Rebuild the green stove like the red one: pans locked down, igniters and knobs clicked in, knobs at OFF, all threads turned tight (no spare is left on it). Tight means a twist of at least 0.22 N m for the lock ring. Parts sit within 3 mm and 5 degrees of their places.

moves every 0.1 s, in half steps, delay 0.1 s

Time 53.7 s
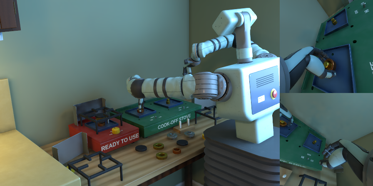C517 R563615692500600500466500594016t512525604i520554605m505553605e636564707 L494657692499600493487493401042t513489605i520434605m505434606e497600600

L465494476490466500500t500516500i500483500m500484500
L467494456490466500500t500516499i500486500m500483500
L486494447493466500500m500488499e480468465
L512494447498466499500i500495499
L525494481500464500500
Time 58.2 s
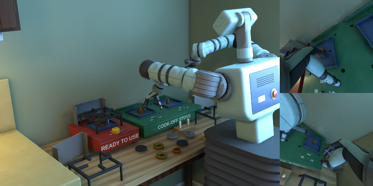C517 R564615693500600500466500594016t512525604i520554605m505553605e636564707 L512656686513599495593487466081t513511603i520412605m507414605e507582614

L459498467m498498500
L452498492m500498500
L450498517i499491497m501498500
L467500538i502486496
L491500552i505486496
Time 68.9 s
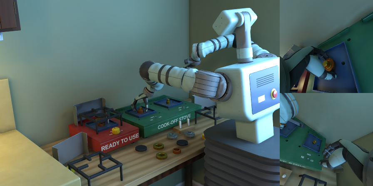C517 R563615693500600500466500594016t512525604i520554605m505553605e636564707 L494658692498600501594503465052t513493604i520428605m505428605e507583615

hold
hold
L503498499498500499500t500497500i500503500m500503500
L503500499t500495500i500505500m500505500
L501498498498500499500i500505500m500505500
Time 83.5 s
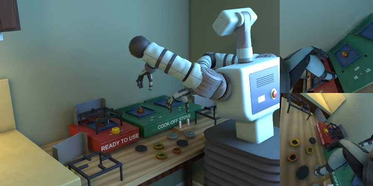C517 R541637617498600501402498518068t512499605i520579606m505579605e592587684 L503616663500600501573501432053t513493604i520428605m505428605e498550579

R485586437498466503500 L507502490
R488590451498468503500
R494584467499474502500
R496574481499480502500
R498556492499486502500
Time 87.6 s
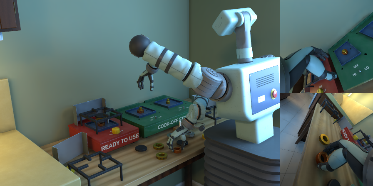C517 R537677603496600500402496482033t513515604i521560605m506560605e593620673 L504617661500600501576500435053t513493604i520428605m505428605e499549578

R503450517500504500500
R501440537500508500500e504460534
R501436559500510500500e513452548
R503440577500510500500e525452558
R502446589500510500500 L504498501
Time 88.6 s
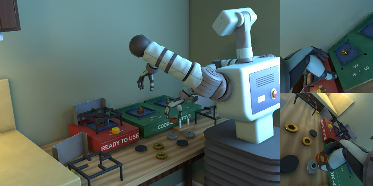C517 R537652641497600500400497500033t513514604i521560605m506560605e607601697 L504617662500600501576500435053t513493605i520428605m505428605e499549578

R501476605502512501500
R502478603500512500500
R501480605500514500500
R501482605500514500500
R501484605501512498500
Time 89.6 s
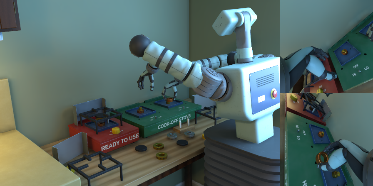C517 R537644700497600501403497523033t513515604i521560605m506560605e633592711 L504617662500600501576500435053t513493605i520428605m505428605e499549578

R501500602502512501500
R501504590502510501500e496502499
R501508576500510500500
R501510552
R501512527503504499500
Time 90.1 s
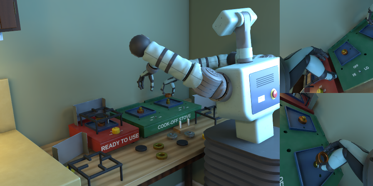C517 R537646726497600501406497533033t513515604i521560605m506560605e634593711 L504617662500600501576500435053t513493605i520428605m505428605e499549578

R500508510
R502500501502502501500
hold
hold
hold
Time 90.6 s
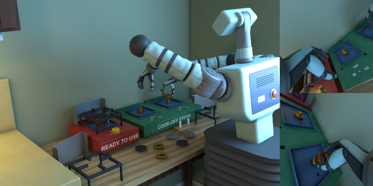C517 R537648728497600502406496534033t513515604i521560605m506560605e633595711 L504617662500600501576500435053t513493605i520428605m505428605e499549578

hold
hold
R501494496
hold
Ri498489498
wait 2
R504502498497500501500
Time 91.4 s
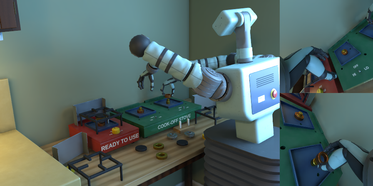C517 R537648728497600502406496534033t513514604i521560606m506560605e633594711 L504617662500600501576500435053t513493605i520428605m505428605e499549578

R504508498494500501500
R503510499
R503510499
R501514498
R502518497
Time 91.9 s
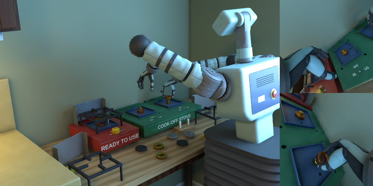C517 R537650728496600499406497534033t513514604i521560606m506560605e633596711 L504617662500600501576500435053t513493605i520428605m505428605e499549578

R502518497
R501518498
R501514498
R502506497
R502500497
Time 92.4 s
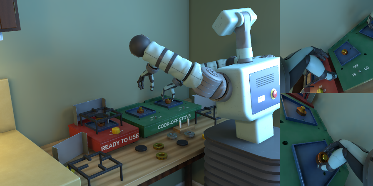C517 R537656728496600499406497534033t513514604i521560606m506560605e633600710 L504617662500600501576500435053t513493605i520428605m505428605e499549578

hold
hold
hold
R504496498500540500500
R504498498498582499500
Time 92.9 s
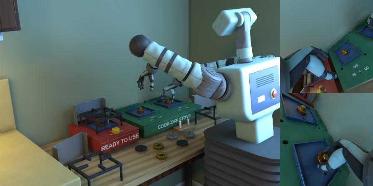C517 R537657728497600499408497539033t513515604i521560606m506560605e633600710 L504617662500600501576500435053t513493604i520428605m505428605e499549578

R504496498500596500500
R502496497502598501500
R502496497502598501500
R504496498501598498500e421500460
R504496498501598498500
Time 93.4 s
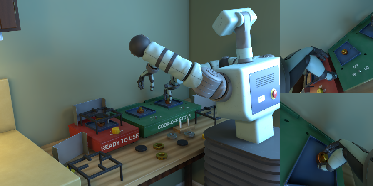C517 R537657728497600502473497596033t513515604i521560606m506560605e622599706 L504617662500600501576500435053t513493605i520428605m505428605e499549578

R502494497503592499500
R502494497503556499500
R504494498500518500500
R504494498500504500500
hold
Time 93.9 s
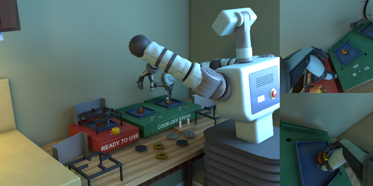C517 R538657728498600503526497597033t512515604i521560606m506560605e607599697 L504617662500600501576500435053t513493605i520428605m505428605e499549578

hold
hold
Re501520496
Rt504520496i498489497e503542492
Re501552488
Re500552483
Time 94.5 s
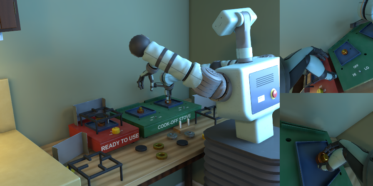C517 R538657728499600504526497597033t512515604i521560606m506560605e607604696 L504617662500600501576500435053t513493605i520428605m505428605e499549578

Re497550479
Re495546475
Rm499492498e492540476
hold
hold
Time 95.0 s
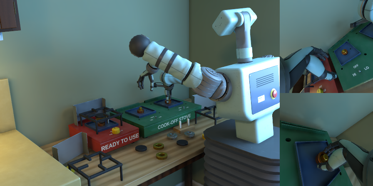C517 R538657728499600503526497597033t513514605i520560606m505559605e607617691 L504617662500600501576500435053t513493605i520428605m505428605e499549578

hold
R501498498496500499500t502517497i498491498m500493498
R500500500491500499500t501507499i499496499m500497499
R500500500490500500500t500499500i500501500m500501500
R500498500492498502500
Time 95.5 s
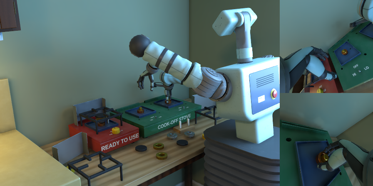C517 R537657729499600501526500597033t513514605i520560606m504560605e606617691 L504617662500600501576500435053t513493605i520428605m505428605e499549578

R500496500492484502500t501498500i500502500m500502500
R498494499492472502500t501498500i500502500m500502500
R485494497492466502500t500496500i500505500m500505500
R469494489492464502500t500492500i500511500m501511500
R465492469490466500500t499488500i500515500m501517499
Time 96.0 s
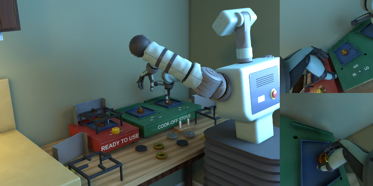C517 R535657728499600492508508599040t514511605i520563606m504564606e608616693 L504617662500600501576500435053t513493605i520428605m505428605e499549578

R471492454490466500500t500485499i500517499m501518499
R494494445494466501500t500484498i500516498m500517499
R518496452498466499500i500512498m500511500
R528496490500464500500
R531496529499466502500
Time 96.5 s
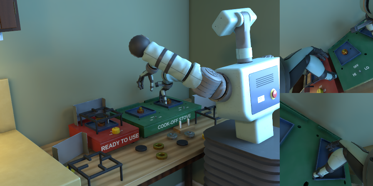C517 R531656717504599487475514596081t513491604i520587604m505588605e610618693 L504617661500600501576500435053t513493605i520428605m505428605e499549578

R538496536499466502500
R546496529500466500500
R549496524500466500500
R551496518500466500500
R554496503498466499500
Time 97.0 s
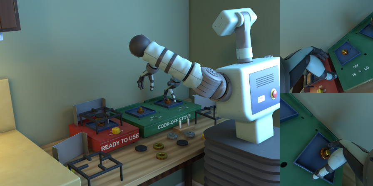C517 R541656725507599489445513582081t513489603i520589604m505590605e625620701 L504617662500600501576500435053t513493605i520428605m505428605e499549578

R552496487498464499500
R536498472500464500500i500496502
R520496460500466500500i502492503
R502494458498464499500i504491504
R487496459498460499500i507493503 L497496493500500500500
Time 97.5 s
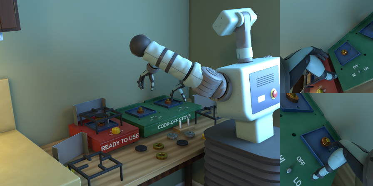C517 R553656723510599492422513561081t513489603i513592602m504590605e640623705 L504617662500600500576500435053t513493605i520428605m505428605e499549578

R473498472498462499500i506499501
R464500485498466499500i503502499
R459502506498478499500i501503499m503510498
R460502526m501512498
R480500540m500512498
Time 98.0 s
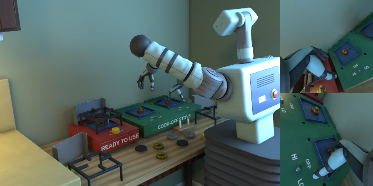C517 R546655717513599495407513534081t513489603i521586605m507583606e635622704 L504617661500600500576500435053t513493605i520428605m505428605e499549578

R502496547m498508498
R517496546m497502499
R528496541i498501499m497499500
R544496525m499496501
R554498503i495493503m500495502
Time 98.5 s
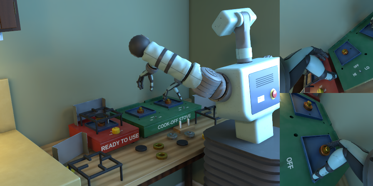C517 R546656728513599495407514533081t513489603i523595602m506595604e633620704 L503617661500600500576500435053t513493605i520428605m505428605e499549578

R547500477i499489504
R529498454i503489505
R504498445i505492503
R484500448i505496502
R469498460i502502500
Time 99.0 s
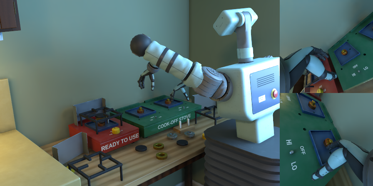C517 R555656723512599495407513535081t513489603i518586605m505589606e642622705 L505617662500600500576500435053t513493605i520428605m505428605e499549578

R457500471i501504499m502504499
R453500497m502509498
R458500522m500511498
R479500539m498512498
R499498548m497509498
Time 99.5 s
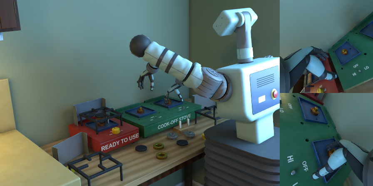C517 R544656719513599495407514533081t513489603i520589604m509587605e633622703 L504617661500600500576500435053t513493605i520428605m505428605e499549578

R518496548m496503499
R528494541m497500500
R544496525m499496501
R554498503i498493503m500495501
R547498477i500489504
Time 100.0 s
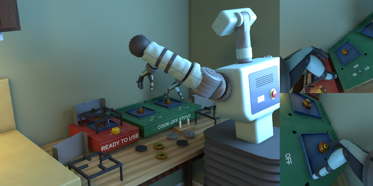C517 R548656730513599495407514534081t513489603i520597601m505594604e635620705 L503617662500600500576500435053t513493605i520428605m505428605e499549578

R530496453i503487505
R505498443i505490504
R484500448i504496502
R469498460i501502499
R457498471i500504498m502503500
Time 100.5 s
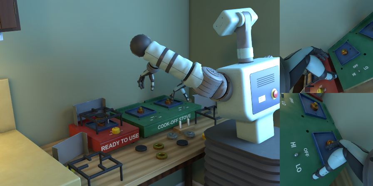C517 R554656720512599495407513535081t513489603i520585606m504587605e642622705 L504617661500600500576500435053t513493605i520428605m505428605e499549578

R453500497m502507500
R455498523m501509499
R476498539m499509499
R496498548m498506499
R488500543503500509500i501504499m497502500
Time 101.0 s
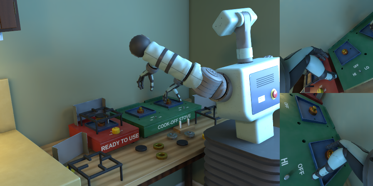C517 R543656721513599495407514533081t513489603i519585606m508592605e631621703 L503617661500600500576500435053t513493605i520428605m505428605e499549578

R476504532508502517500i500504499m498499500
R482502516505502513500m499497500
R492498504m500496500
R498496499502500501500
hold
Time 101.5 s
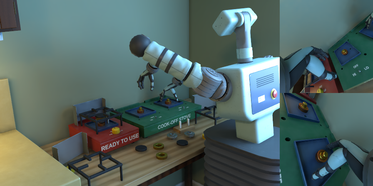C517 R539657729505600497406506534081t513489603i520589605m505591605e629621702 L504617662500600500576500435053t513493604i520428605m505428605e499549578

hold
hold
hold
R498502496503500507500t499506502i500498501m500497501
R495506494505500513500t499513502i500493501m500491501
R497504493t500516501i500488501m500487500
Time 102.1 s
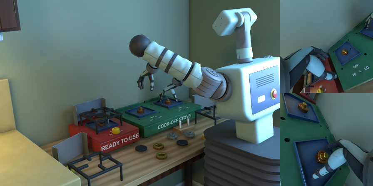C517 R538658728501600499406502534081t513491604i520588605m505588605e630622702 L504617662500600500576500435053t513493605i520428605m505428605e499549578

R501500496501500503500t500512500i500488500m500489500
R501496498t500509500i500490500m500489500
Rt500504500i500497500m500495500
Rt500503500i500496500m500495500
Rt500502500i500500499m500499500
